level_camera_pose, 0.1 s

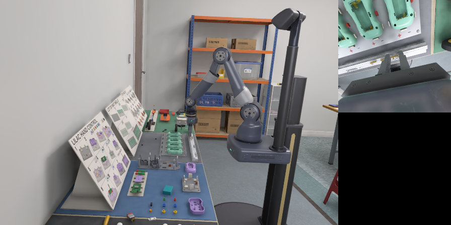R 159 553 1672, 1 100 0, 2 0 100, 25. Base. Camera 582, 1 24 97, 100 -4 0
R540638668501600500502500600025 B500500500

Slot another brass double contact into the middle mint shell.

R540638668501600500502500600022
